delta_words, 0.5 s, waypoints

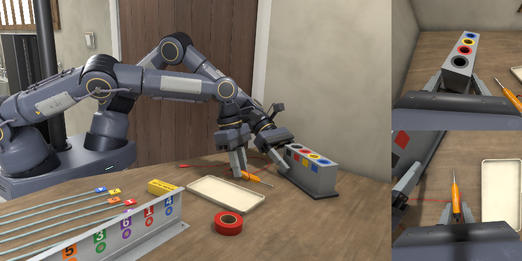R 128 345 762, 24 95 -19, -62 0 -79, 24. L 283 335 787, 47 50 -73, -84 0 -54, 70. Camera 367, 1 29 96, 100 -2 0

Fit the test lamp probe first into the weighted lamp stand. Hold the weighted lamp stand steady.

R right 0 tipaway 0 close 8 L away 1 tipaway 0 close 8
